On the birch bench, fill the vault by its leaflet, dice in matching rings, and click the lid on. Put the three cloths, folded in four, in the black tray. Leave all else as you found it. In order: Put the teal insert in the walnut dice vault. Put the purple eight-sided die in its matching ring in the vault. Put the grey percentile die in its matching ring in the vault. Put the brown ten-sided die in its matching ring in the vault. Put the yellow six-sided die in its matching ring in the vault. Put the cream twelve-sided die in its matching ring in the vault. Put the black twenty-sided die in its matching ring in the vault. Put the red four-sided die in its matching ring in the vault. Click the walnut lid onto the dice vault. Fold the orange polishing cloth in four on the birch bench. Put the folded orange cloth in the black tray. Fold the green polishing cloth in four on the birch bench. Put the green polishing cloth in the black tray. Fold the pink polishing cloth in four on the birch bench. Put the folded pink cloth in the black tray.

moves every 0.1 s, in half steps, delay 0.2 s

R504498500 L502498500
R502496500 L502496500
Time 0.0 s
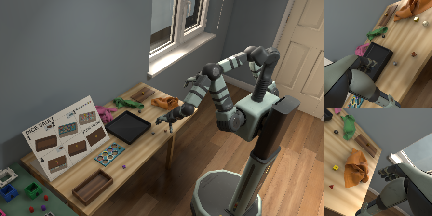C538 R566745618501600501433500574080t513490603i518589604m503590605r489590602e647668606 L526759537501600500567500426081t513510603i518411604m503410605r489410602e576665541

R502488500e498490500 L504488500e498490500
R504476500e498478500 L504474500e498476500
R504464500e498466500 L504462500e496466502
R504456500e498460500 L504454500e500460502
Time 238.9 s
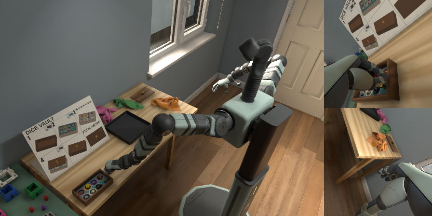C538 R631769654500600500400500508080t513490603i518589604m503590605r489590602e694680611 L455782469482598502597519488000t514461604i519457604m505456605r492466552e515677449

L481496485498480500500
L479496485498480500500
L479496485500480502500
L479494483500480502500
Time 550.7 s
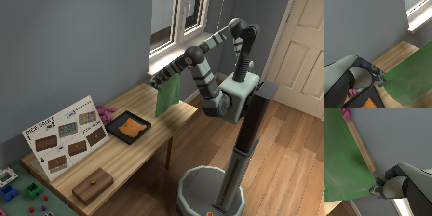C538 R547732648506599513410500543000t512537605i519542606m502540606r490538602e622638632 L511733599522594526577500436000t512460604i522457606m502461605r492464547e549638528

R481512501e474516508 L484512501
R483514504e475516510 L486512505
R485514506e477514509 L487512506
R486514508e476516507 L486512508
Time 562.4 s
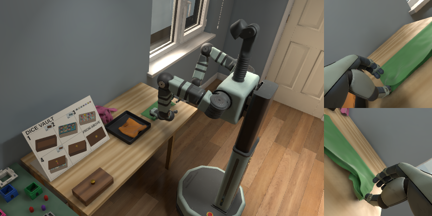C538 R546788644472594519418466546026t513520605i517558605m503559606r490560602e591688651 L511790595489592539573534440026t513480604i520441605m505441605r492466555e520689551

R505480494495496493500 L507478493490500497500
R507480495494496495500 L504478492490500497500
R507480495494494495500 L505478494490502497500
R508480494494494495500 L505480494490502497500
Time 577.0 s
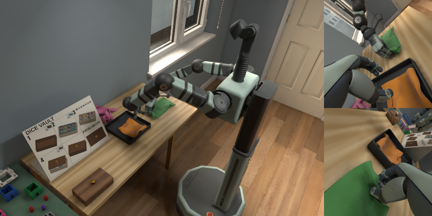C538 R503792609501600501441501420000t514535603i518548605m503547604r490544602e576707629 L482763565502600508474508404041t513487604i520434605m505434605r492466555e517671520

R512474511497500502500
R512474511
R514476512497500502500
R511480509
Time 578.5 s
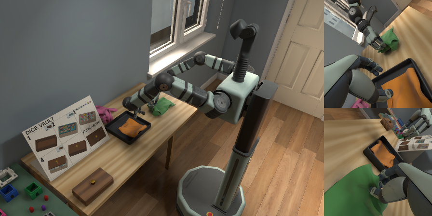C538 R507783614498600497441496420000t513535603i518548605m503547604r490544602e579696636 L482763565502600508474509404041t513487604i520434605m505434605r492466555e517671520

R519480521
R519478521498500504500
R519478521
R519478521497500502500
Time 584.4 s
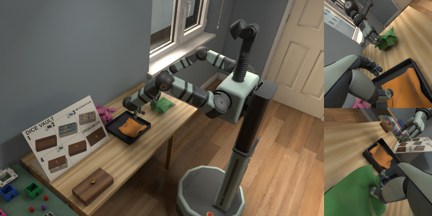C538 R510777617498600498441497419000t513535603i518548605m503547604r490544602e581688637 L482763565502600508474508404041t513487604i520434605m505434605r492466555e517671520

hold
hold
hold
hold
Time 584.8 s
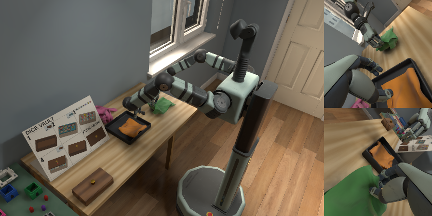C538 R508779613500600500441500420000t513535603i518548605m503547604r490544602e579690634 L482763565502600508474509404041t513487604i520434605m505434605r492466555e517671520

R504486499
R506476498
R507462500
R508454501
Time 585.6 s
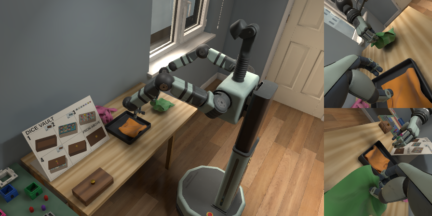C538 R509768614500600501440500420000t513535603i518548605m503547604r490544602e581682634 L482763565502600508474508404041t513487604i520434605m505434605r492466555e517671520

R507450500500502500500
R505452497e513476505
R503454493
R500456490
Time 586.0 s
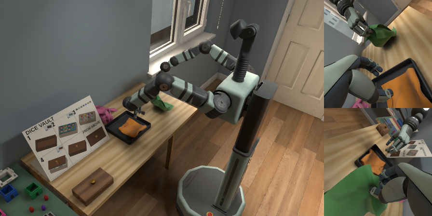C538 R510758614500600501439501420000t513535603i518548605m503547604r490544602e584674634 L482763565502600508474509404041t513487604i520434605m505434605r492466555e517671520

R497458485
R495458482500502500500
R491458480
R489460478
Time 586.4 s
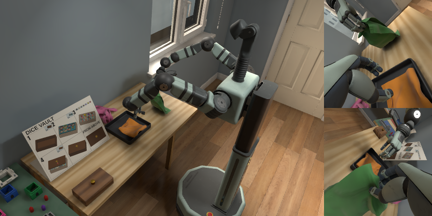C538 R509749611500600501439501421000t513535603i518548605m503547604r490544602e586669633 L482763565502600508474508404041t513487604i520434605m505434605r492466555e517671520

R488460476500502500500
R490460475
R490460475
R491460477500502500500
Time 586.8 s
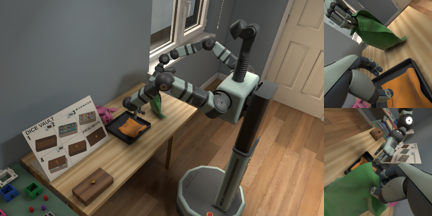C538 R506740606500600501438501422000t513535603i518548605m503547604r490544602e587666630 L482763565502600508474508404041t513487604i520434605m505434605r492466555e517671520

R489458478
R489462478
R492470481
R496478488
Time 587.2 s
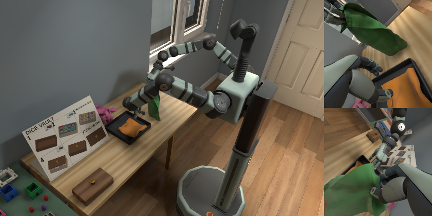C538 R503732601500600501437501422000t513535603i518548605m503547604r490544602e587664627 L482763565502600508474508404041t513487604i520434605m505434605r492466555e517671520

hold
R503494498
hold
hold
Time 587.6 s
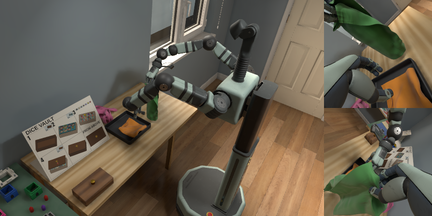C538 R502729599500600501437501422000t513535603i518548605m503547604r490544602e586663625 L482763565502600508474509404041t513487604i520434605m505434605r492466555e517671520

hold
hold
hold
hold
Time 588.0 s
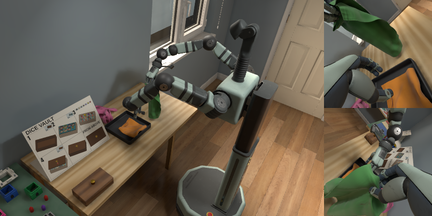C538 R502729599500600501437501422000t513535603i518548605m503547604r490544602e586663625 L482763565502600508474508404041t513487604i520434605m505434605r492466555e518671520

hold
hold
hold
hold
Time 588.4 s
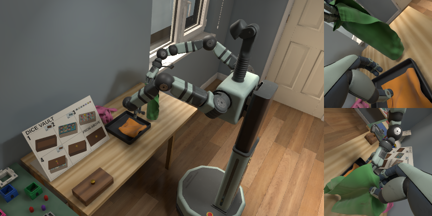C538 R502729599500600501437501422000t513535603i518548605m503547604r490544602e586663625 L482763565502600508474508404041t513487604i520434605m505434605r492466555e517671520

hold
hold
hold
hold
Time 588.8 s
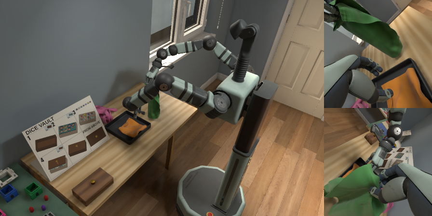C538 R502729599500600501437501422000t513535603i518548605m503547604r490544602e586663625 L482763565502600508474508404041t513487604i520434605m505434605r492466555e517671520

hold
hold
hold
hold
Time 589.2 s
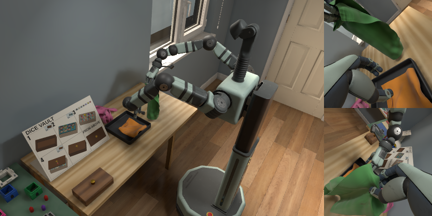C538 R502729599500600501437501422000t513535603i518548605m503547604r490544602e586663625 L482763565502600508474509404041t513487604i520434605m505434605r492466555e517671520

hold
hold
hold
hold
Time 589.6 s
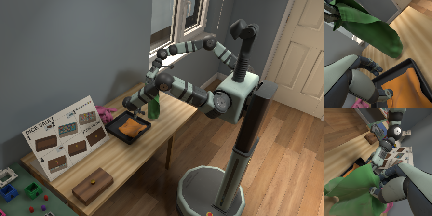C538 R502729599500600501437501422000t513535603i518548605m503547604r490544602e586663625 L482763565502600508474508404041t513487604i520434605m505434605r492466555e517671520

hold
hold
hold
hold
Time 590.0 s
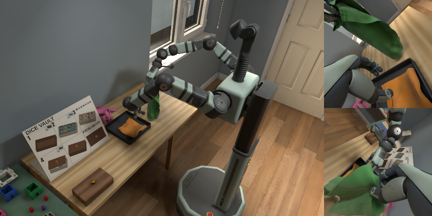C538 R502729599500600501437501422000t513535603i518548605m503547604r490544602e586663625 L482763565502600508474508404041t513487604i520434605m505434605r492466555e517671520

hold
hold
hold
hold
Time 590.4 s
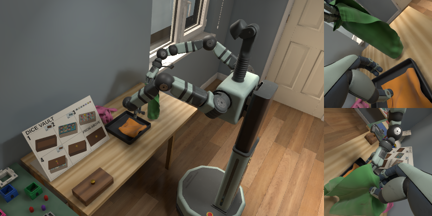C538 R502729599500600501437501422000t513535603i518548605m503547604r490544602e586663625 L482763565502600508474508404041t513487604i520434605m505434605r492466555e517671520

hold
hold
hold
hold
R507502507
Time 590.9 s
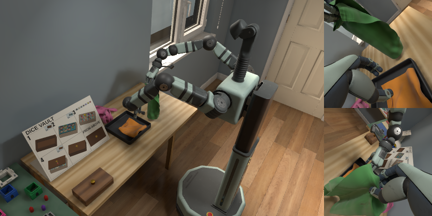C538 R502729599500600501437501422000t513535603i518548605m503547604r490544602e586663625 L482763565502600508474508404041t513487604i520434605m505434605r492466555e517671520

R512504514498502501500
R515508518
R521510522
R522512524
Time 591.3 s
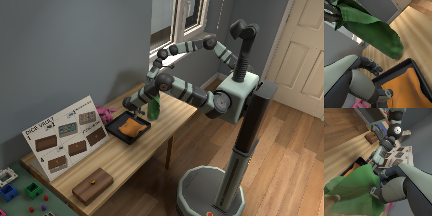C538 R503729600500600500436500423000t513535603i518548605m503547604r490544602e587663626 L482763565502600508474509404041t513487604i520434605m505434605r492466555e517671520

R522512524
R521514522
R521514522
R519514523498500501500
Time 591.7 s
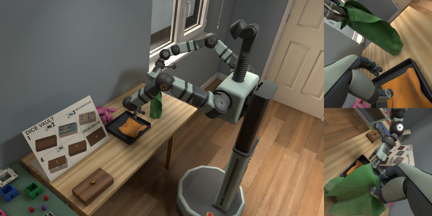C538 R506732605500600500436500423000t513535603i518548605m503547604r490544602e589661629 L482763565502600508474508404041t513487604i520434605m505434605r492466555e517671520

R518516522
R519518521498498501500
R518518522
R518520522498500501500
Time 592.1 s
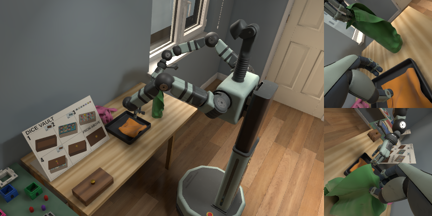C538 R510736610499600499437499423000t513535603i518548605m503547604r490544602e591661632 L482763565502600508474508404041t513487604i520434605m505434605r492466555e517671520

R519520521497500502500
R521518522
R519518521498498501500
R518520519498498501500
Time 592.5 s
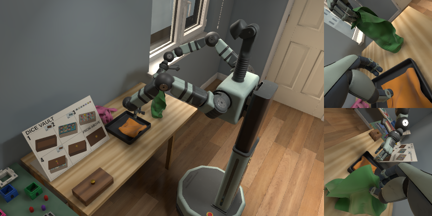C538 R513740615498600498437497422000t513535603i518548605m503547604r490544602e592662635 L482763565502600508474509404041t513487604i520434605m505434605r492466555e517671520

R517520520497500502500
R517520520
R517522520497500502500
R518522519497498502500
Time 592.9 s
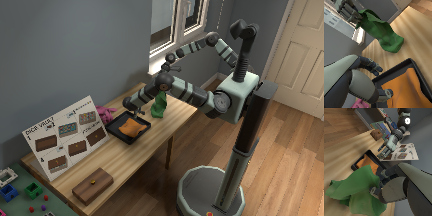C538 R516745619497600496438495422000t513535603i518548605m503547604r490544602e593663639 L482763565502600508474509404041t513487604i520434605m505434605r492466555e517671520

R515522518497498502500
R515520518498500504500
R517522517498500504500
R518522519497500502500
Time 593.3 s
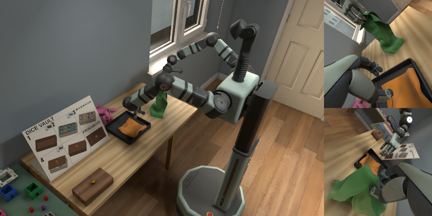C538 R519750623496600494439493421000t513535603i518548605m503547604r490544602e594666643 L482763565502600508474508404041t513487604i520434605m505434605r492466555e517671520

R517522520497500502500
R515522518497500502500
R515522518497500502500
R517520520497500502500
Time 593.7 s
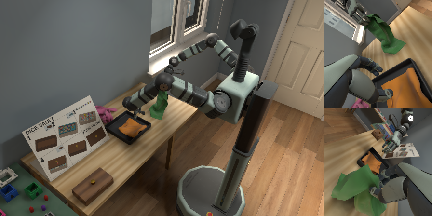C538 R522755627494599492439490422000t513535603i518548605m503547604r490544602e595668646 L482763565502600508474509404041t513487604i520434605m505434605r492466555e517671520

R515520518497498502500
R515518514497498502500
R510512510
R506506505
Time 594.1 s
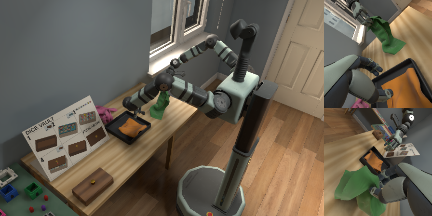C538 R524760631492599489440487421000t513535603i518548605m503547604r490544602e596672650 L482763565502600508474508404041t513487604i520434605m505434605r492466555e517671520

hold
hold
hold
hold
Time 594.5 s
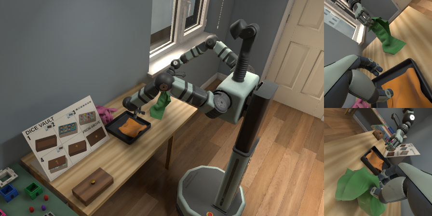C538 R525761632492599489440486421000t513535603i518548605m503547604r490544602e596673651 L482763565502600508474508404041t513487604i520434605m505434605r492466555e517671520

R505502504500500503500 L508500504500498500500t500499500m500501500
R507506507 L514502510500494500500t500497500i500501500
R511510509497500502500 L522504514500490500500t501491499i500504500m500504499r500500499
R514514512 L524504517498488501500t500498500i500501500m500501500r499500500
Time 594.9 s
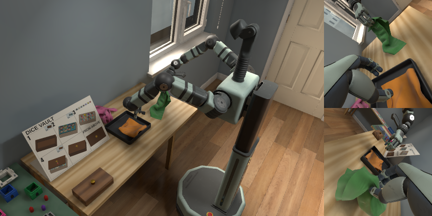C538 R525761632491599489440486421000t513535603i518548605m503547604r490544602e596673651 L483763566502600508475509404040t513487604i520435605m505434605r492466555e518671520

R513516515497500502500 L525506519498488501500t500501500r500500501
R512516514 L525506519500486500500r500500501
R512516514497502502500 L525506519500486500500
R512516514 L524506517498488501500
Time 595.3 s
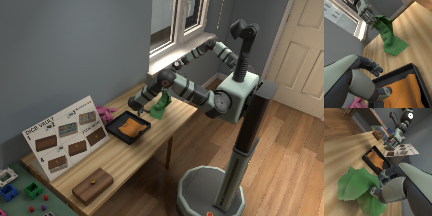C538 R527765635490599487440483422000t513535603i518548605m503547604r490544602e597676654 L488765569501600508483508402035t513484604i520436605m505436605r492466556e519668523

R512516514500500503500 L527506518498488501500
R512514514498500504500 L527506518500486500500
R514516512 L524506517500486500500
R514516512497500502500 L524506517498488501500
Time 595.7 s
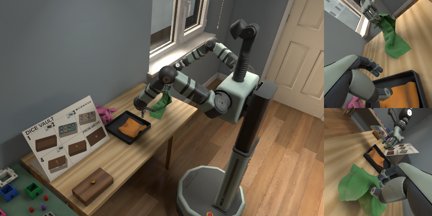C538 R529768638488598486440482422000t513535603i518548605m503547604r490544602e598679656 L493766573501600507493507400037t513485604i520436605m506436605r492466556e521665526

R511516512 L524506517498488501500
R512516514498500501500 L525506519500486500500
R512516514497500502500 L524508517500486500500
R512514514 L524508517500488500500
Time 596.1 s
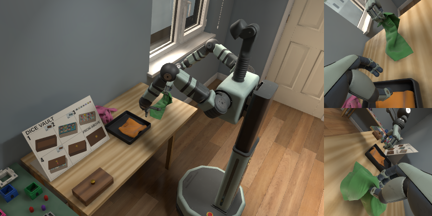C538 R531772640487598484440479422000t513535603i518548605m503547604r490544602e600683658 L497768577500600506503506400037t513485604i520436605m506436605r492466556e523663529

R512516514498500504500 L525506519500488500500
R512516514 L524508517498486501500
R512516514497500502500 L525508519498486501500
R511514512497500502500 L525508519500486500500
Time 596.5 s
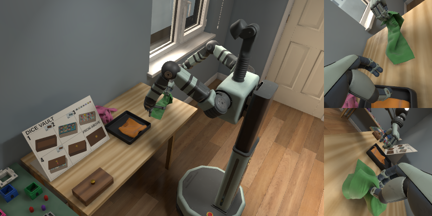C538 R533776643485597482441476423000t513535603i518548605m503547604r490544602e601687661 L502770581499600506513506401037t513485604i520436605m506436605r492466556e524662533

R511516512497500502500 L524510520500488500500
R511516512498500504500 L523512518499488498500
R509516513496500505500 L523512518499488498500
R510516515495500503500 L524512520500486500500
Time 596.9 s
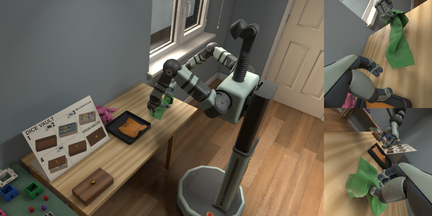C538 R535779646484596479441474423000t513535603i518548605m503547604r490544602e602691663 L507772585499600505522505403037t513485604i520436605m506436605r492466556e526662537

R512516514495500503500 L525512522500486500500
R511514512495502503500 L524512520498486501500
R511514512495502503500 L524510520498488501500
R511516512495500503500 L524510520500488500500
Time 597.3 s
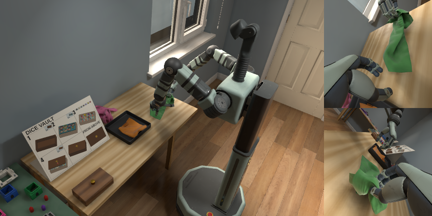C538 R537783649481595476442470424000t513535603i518548605m503547604r490544602e604697665 L512775590499600504532504405037t513485604i520436605m506436605r492466556e528662543

R511516512496500505500 L523512518500486500500
R511516512498500504500 L523512518500486500500
R511516512497500502500 L524512520500488500500
R511516512495500503500 L523512518500488500500
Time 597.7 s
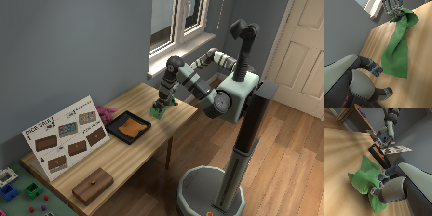C538 R539787652478594473443465426000t513535603i518548605m503547604r490544602e607703667 L516778594498600503541504409037t513485604i520436605m506436605r492466556e531663550

R510510510 L518508515500490500500
R507506507 L514504510500492500500
R503502500 L507502503
hold
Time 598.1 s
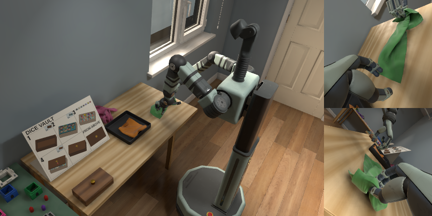C538 R541790655477593471444463426000t513535603i518548605m503547604r490544602e609709668 L520780598498600503548503412037t513485604i520436605m506436605r492466556e534665556

hold
hold
R500498497498500501500
L500498497
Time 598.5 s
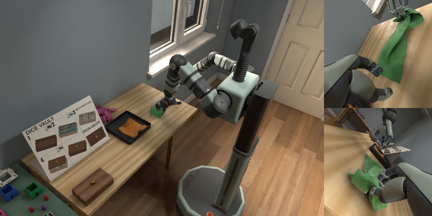C538 R541790655477593471444463426000t513535603i518548605m503547604r490544602e609710668 L521781598498600503549503413037t513485604i520436605m506436605r492466556e535665557

R503498498 L499500496
hold
hold
L500498497
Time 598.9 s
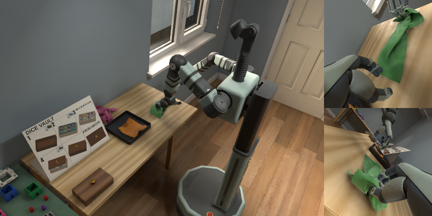C538 R541790655477592470444462427000t513535603i518548605m503547604r490544602e610711668 L521781598498600503549503413037t513485604i520436605m506436605r492466556e535665557

hold
Rt501509497i499494498m500498499r500501501
R502500499t500498500i499502500m500505501r499509501
R503500500502500499500t499486502i499511501m500512501r500513500
R507500503t499481502i500514501m500513501r500515500
Rm500510500r501509500
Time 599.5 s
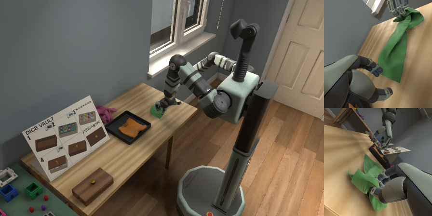C538 R541790655477592470444462427001t513535603i518548605m503548605r489546603e610711668 L520781598498600503549503413037t513485604i520436605m506436605r492466556e535665557

R506500501r500507500
R503500500
hold
hold
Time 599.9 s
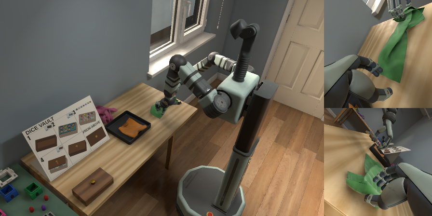C538 R542791656477593470444462426031t512517605i518562606m503562605r490560602e610711668 L520781598498600503549503413037t513485604i520436605m506436605r492466556e535665557

hold
hold
hold
R501496494
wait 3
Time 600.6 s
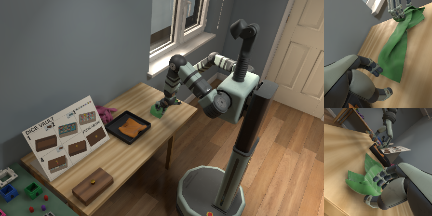C538 R542791656477593470444462427033t512516605i518562606m503562605r489563602e610711668 L520781598498600503549503413037t513485604i520436605m506436605r492466556e535665557

R507496507505498497500t500498500i500502500m500502500r500502500
R514490517508500494500
R517482517510504493500
R518478512510508490500
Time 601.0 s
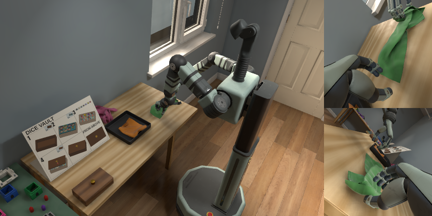C538 R542790657478593471444464426034t512516605i518563606m503563605r489563602e610710668 L520781598498600503549503413037t513485604i520436605m506436605r492466556e535665557

R512474504510512490500
R508470497509516491500
R505470494507518493500
R504470492507518493500
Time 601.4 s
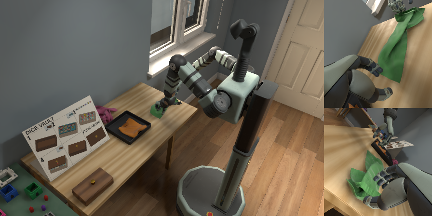C538 R546787660482596479437473427037t512514605i518564606m503564605r489565602e610699669 L520781598498600503549503413037t513485604i520436605m506436605r492466556e535665557

R507470493507518493500e508448494
R507470493507518493500
R507474493507518493500
R504478492506518491500
